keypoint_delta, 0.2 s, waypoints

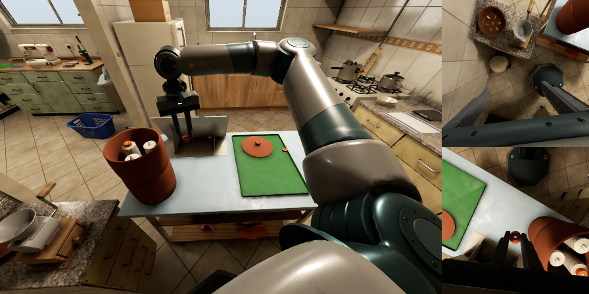R -137 365 444, 0 100 0, -92 0 -40, 27. L -574 187 -62, 0 100 0, 86 0 51, 128. Base. Head -31 43. Camera 687, 0 68 73, 100 0 0

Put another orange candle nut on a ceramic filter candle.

R439474503469499496526499506 L500500500500500500500500500 B500500500
